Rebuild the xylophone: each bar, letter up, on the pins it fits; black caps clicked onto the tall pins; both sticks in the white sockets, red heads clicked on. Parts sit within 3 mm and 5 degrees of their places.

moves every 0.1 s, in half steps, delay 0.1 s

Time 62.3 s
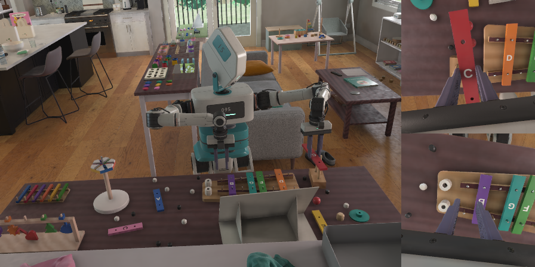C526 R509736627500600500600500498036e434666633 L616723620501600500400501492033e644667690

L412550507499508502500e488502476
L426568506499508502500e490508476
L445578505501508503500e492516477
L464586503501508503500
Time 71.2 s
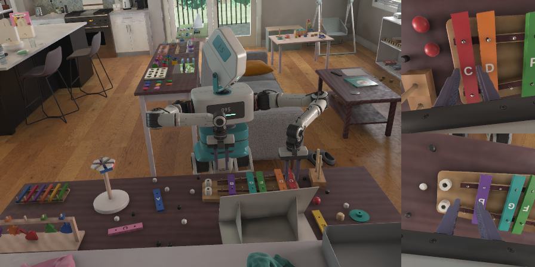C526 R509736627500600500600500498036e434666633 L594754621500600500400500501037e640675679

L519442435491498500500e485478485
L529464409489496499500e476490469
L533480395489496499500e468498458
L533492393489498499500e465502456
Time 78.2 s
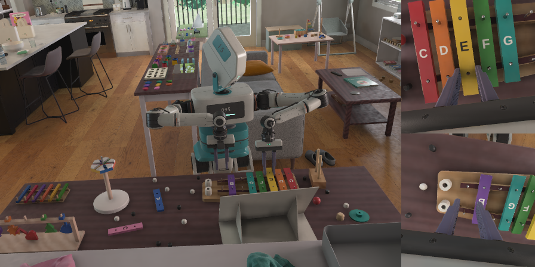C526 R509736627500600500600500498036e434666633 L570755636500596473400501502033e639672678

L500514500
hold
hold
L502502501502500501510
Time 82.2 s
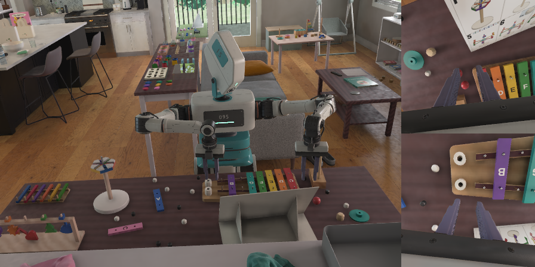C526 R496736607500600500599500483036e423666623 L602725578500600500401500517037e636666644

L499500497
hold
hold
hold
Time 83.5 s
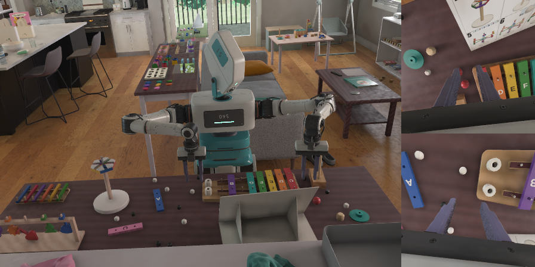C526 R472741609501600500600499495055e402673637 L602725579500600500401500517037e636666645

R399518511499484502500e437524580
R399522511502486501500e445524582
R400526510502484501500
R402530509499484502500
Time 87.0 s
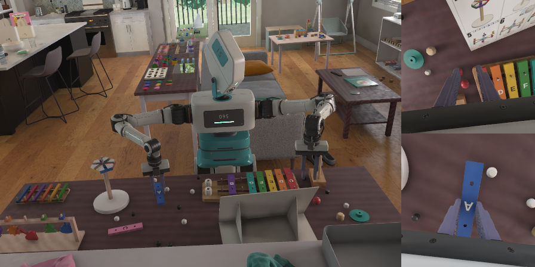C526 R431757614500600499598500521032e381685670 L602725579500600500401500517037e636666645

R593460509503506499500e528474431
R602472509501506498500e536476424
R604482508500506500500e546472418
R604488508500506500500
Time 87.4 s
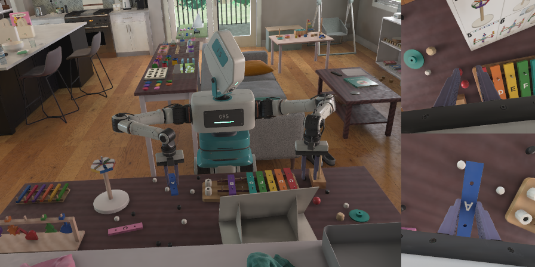C526 R450747616500600500599500516032e387679655 L602725579500600500401500517037e636666645

R606490509501506498500
R604490508499506497500
R604490508499506497500
R604490508501506498500e585476434
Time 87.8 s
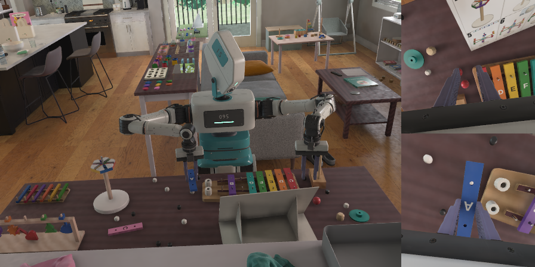C526 R474745618499600500599501512032e402673637 L602725579500600500401500517037e636666645

R605488507501506498500e593476441
R604488508499506497500e594480451
R604490508499504497500
R604492508498504499500
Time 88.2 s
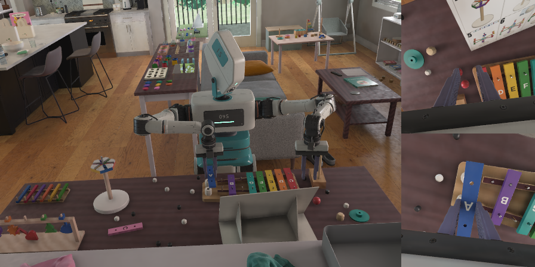C526 R497742620499600500600501507032e423668623 L602725579500600500401500517037e636666645

R604496508500506500500
R604504508501506498500
R594522507499506497500
R579538506499506497500e576510493
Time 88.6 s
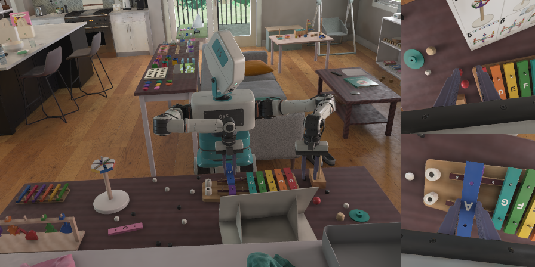C526 R521742622499600501600501503032e447667616 L602725579500600500401500517037e636666645

R548542503499506497500e548514496
R521536500
R504520500
R498506499
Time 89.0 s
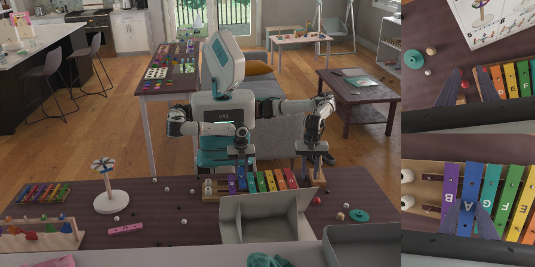C526 R533750623500600500600500499032e459671615 L602725579500600500401500517037e636666645

hold
hold
R498510499499502502500
R498520499
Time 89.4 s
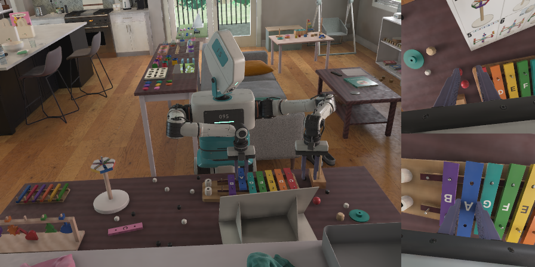C526 R532751623500600500600500499032e458671615 L602725579500600500401500517037e636666645

R500526500
R500528500
R499528502
R500522500
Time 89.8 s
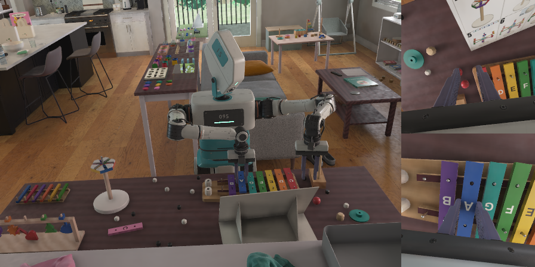C526 R532756623499600500600501498032e459674615 L602725579500600500401500517037e636666645

R500512500
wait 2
R500502500500500500510
R500502500500500500505
hold
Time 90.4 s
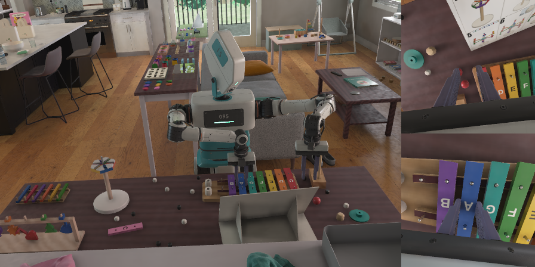C526 R532759623500600500600500498032e460675614 L602725579500600500401500517037e636666645

hold
hold
hold
hold
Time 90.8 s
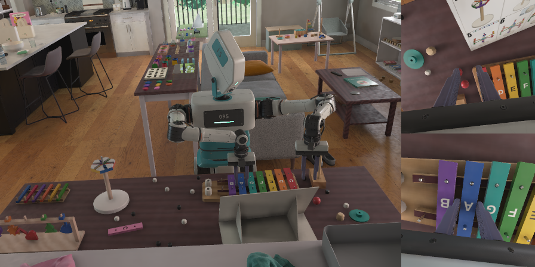C526 R532759623500600500600500498037e460675614 L602725579500600500401500517037e636666645

hold
R500492500
R500476500
R496454498500504500500
R488428496500510500500
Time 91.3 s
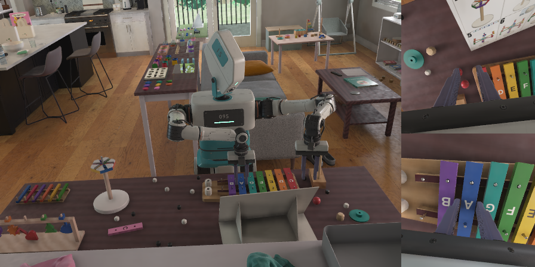C526 R532755623500600500600500497037e459674615 L602725579500600500401500517037e636666645

R468424487500518500518
R439440474500524500500
R418464463500528500500
R406482459500528500500
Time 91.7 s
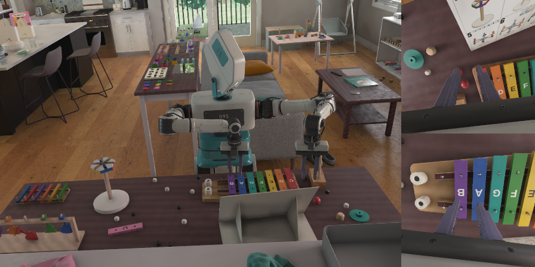C526 R522741618500600499598500482048e450667616 L602725579500600500401500517037e636666645

R404494460502526501500
R404502460501524503500e416500525
R405508458499522502500e420502530
R405506458500522500500e423508534
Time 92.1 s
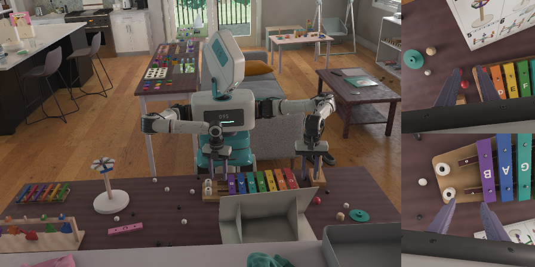C526 R501740609500600500593500463055e429666621 L602725579500600500401500517037e636666645

R404506460502524501500
R405506458499522502500
R405506458499522502500
R404506460499524502500
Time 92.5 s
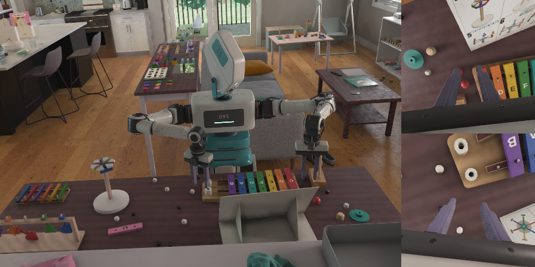C526 R480741600500600500585499448055e412669629 L602725579500600500401500517037e636666645

R404506460499524502500
R405506458500522500500e461508536
R405506458500522500500
R405506458499522502500
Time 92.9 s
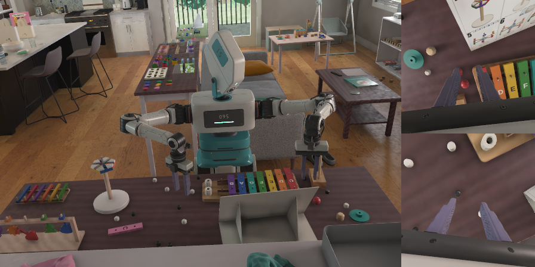C526 R458743590501600500574499433055e401672638 L602725579500600500401500517037e636666645

R404508460501522503500
R405506458499524502500
R405504458499524502500
R405506458499522502500
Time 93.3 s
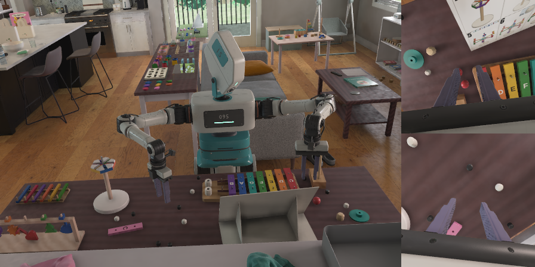C526 R437744581500600500561500421055e395675643 L602725579500600500401500517037e636666645

R405508458499522502500e496504503
R405508458499524502500e501502498
R406510459499524502500e506502492
R406518459499524502500
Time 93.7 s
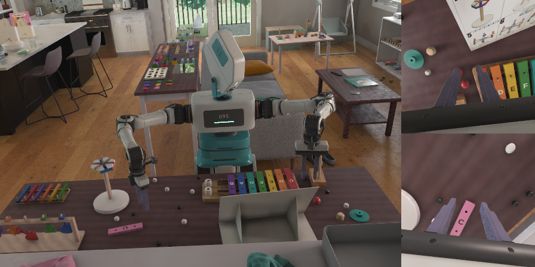C526 R415746572500600500546500411055e395677644 L602725579500600500401500517037e636666645

R414528461497526501500
R425544467499526502500
R447550476499522502500
R474544486499516502500
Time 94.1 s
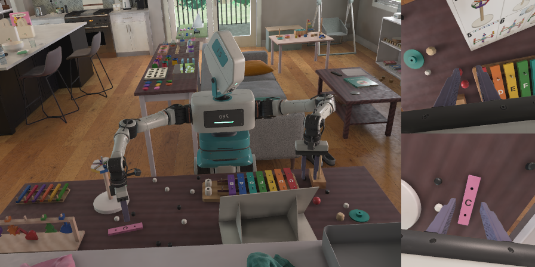C526 R397754564500600501528501404055e398680639 L602725579500600500401500517037e636666645

R492528494497508501500
R499512497
hold
R501500498500500500500
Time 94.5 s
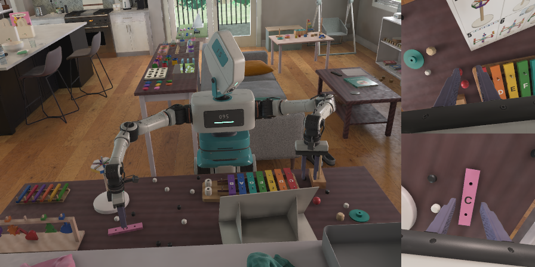C526 R395759563500600500523500403055e399683638 L602725579500600500401500517037e636666645

hold
hold
R502512501
R502524501500502500500
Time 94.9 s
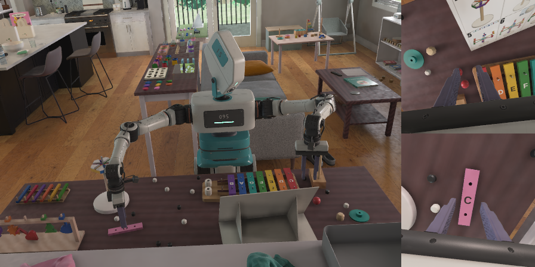C526 R395759563500600500522500403055e399683638 L602725579500600500401500517037e636666645

R499536502
R498540499
R500536500
R500524500
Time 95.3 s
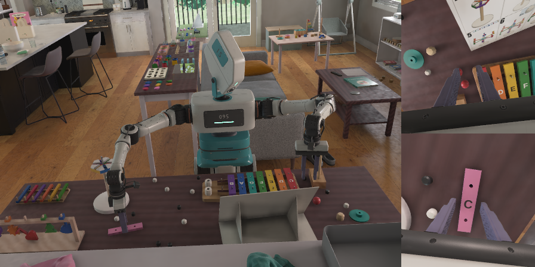C526 R395767563500600500521500402055e400686637 L602725579500600500401500517037e636666645

R500512500
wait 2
R500500500500500500460
R500500500500500500460
R500500500500500500460
hold
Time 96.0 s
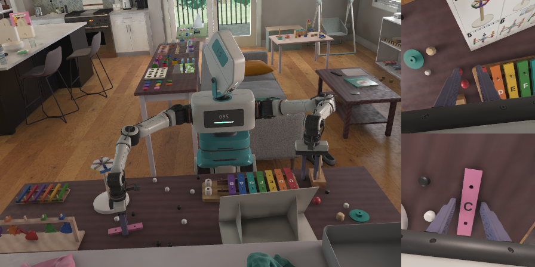C526 R395769563500600500522500402055e400688637 L602725579500600500401500517037e636666645

hold
R500500500500500500466
R500498500
R500484500
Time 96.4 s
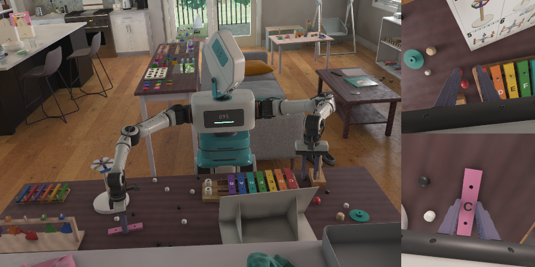C526 R395769563500600500522500402032e400688637 L602725579500600500401500517037e636666645

R502466501500504500500
R511446506500516500500
R519432510500526500500
R535434519500532500500
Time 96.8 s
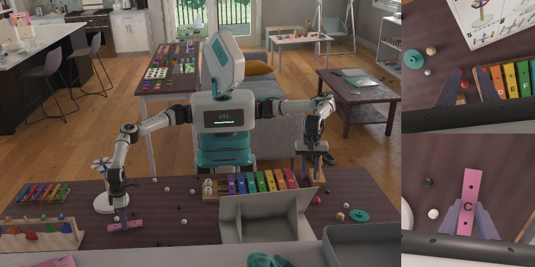C526 R396762564500600500516500401032e399685638 L602725579500600500401500517037e636666645

R551446527502536501500
R565460535503536499500e486472522
R574470540501536498500
R583480544501536498500
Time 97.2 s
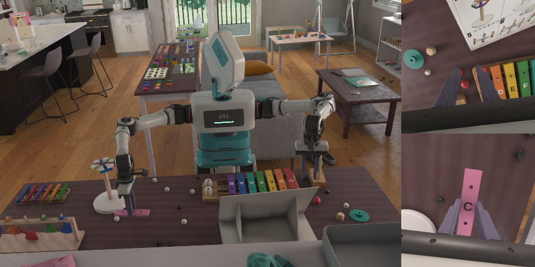C526 R407750569499600500490500400032e395678643 L602725579500600500401500517037e636666645

R588486547501536498500
R593488547501536498500
R593490547501536498500
R593492547501534498500
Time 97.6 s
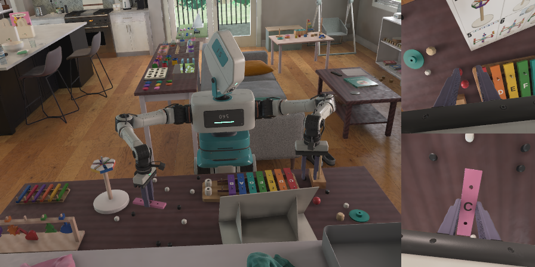C526 R426746580499600500463499407032e393676647 L602725579500600500401500517037e636666645

R592492549501534498500e509486491
R592492549501536498500e515482485
R594492548501536498500e521482477
R593492550501536498500e525482475
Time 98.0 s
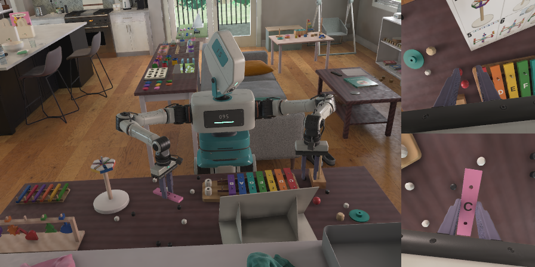C526 R446744590499600500440499420032e395673645 L602725579500600500401500517037e636666645

R592490549501534498500e532480470
R593490547501534498500
R593492547501536498500
R592492549500536500500
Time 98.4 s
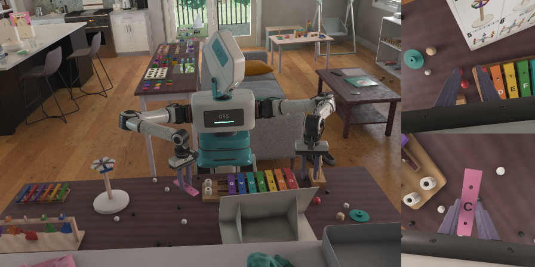C526 R467742601500600500421500438032e402668638 L602724579500600500401500517037e636666645

R592492549500536500500
R590494548501536498500e565472464
R588496547501536498500
R584504543501536498500
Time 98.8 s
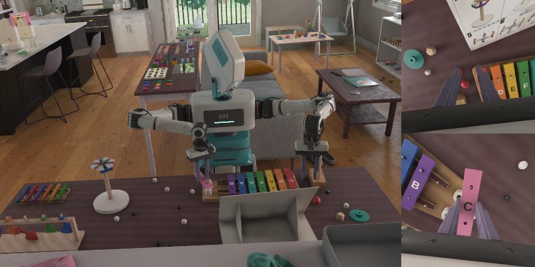C526 R487741612499600500407499462032e415663629 L602725579500600500401500517037e636666645

R577514539501536498500
R562528533501534498500
R546536525498532499500
R526536514500524500500
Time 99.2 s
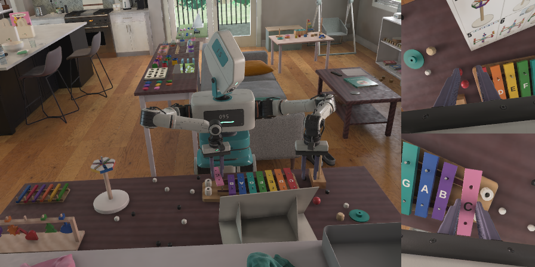C526 R504744621499600500401499488032e431660622 L602725579500600500401500517037e636666645

R512532507501516498500
R504518502
hold
hold
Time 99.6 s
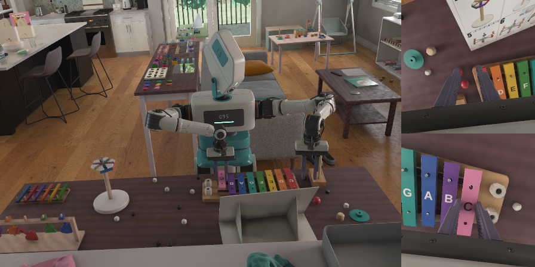C526 R508751623500600500400500502032e436662620 L602725579500600500401500517037e636666645

R498510499
R497520501500502500500
R499526502
R500528500
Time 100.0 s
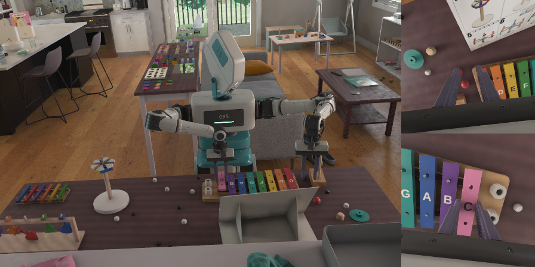C526 R508753623500600500400500502032e436663620 L602725579500600500401500517037e636666645

R500526500
R500522500
R498512499
hold
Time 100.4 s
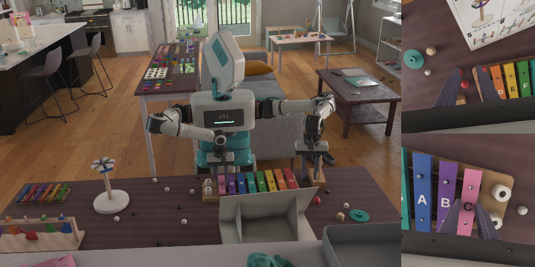C526 R508759624500600500400500502032e437666619 L602725579500600500401500517037e636666645

hold
R500502500500500500510
R500502500500500500504
hold
hold
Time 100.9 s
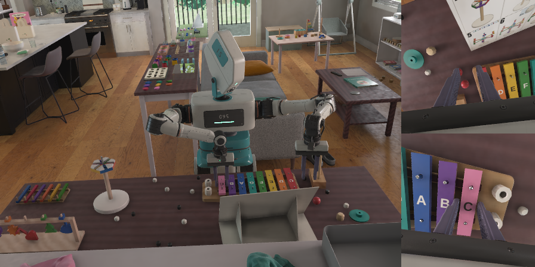C526 R507759623500600500400500503040e437667619 L602725579500600500401500517037e636666645

R500500500
hold
R500492500e503488504
R500476500
R493454496
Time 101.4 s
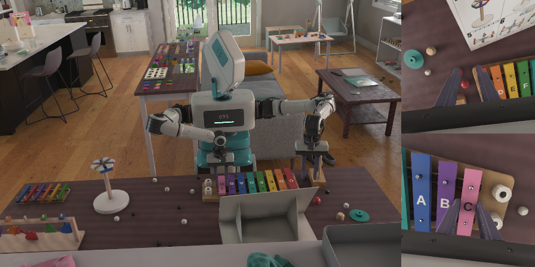C526 R507759623500600500400500503036e437666619 L602725579500600500401500517037e636666645

R482434491
R461438479500500500505
R430462465
R412486457
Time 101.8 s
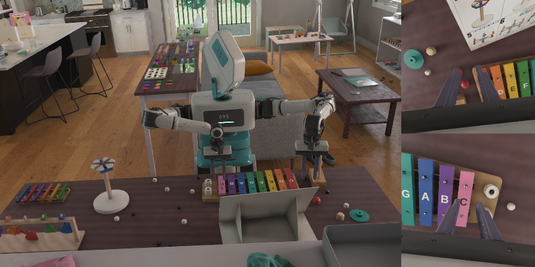C526 R503746621500600500400500503036e430660623 L602725579500600500401500517037e636666645

R406502454
R407510453
R406514452e435518540
R407518453499500502500
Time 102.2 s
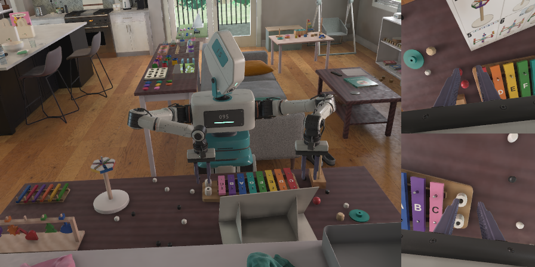C526 R483745611501600500400501502041e412664631 L602725579500600500401500517037e636666645

R409522454
R413530458
R421540460
R441542471
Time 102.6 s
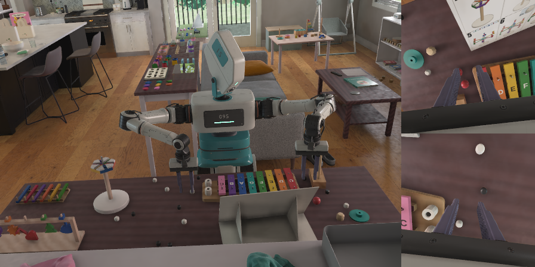C526 R463751601500600500400500502041e400669640 L602725579500600500401500517037e636666645

R469538486
R489528494
hold
hold
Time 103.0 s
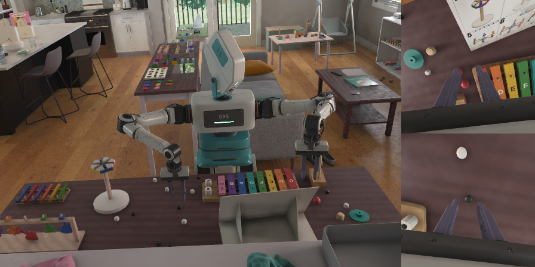C526 R454759597500600500400500502041e397674642 L602725579500600500401500517037e636666645

hold
hold
R500510500
R500522500
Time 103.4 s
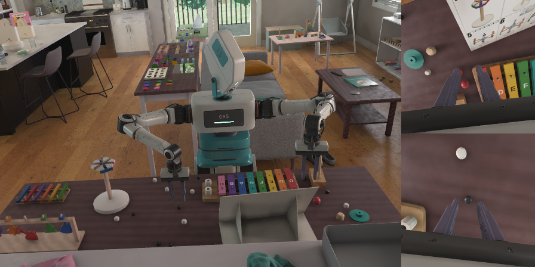C526 R454759596500600500400500502041e397674642 L602725579500600500401500517037e636666645

R500534500e503506495
R498540499
R498534499
R500524500
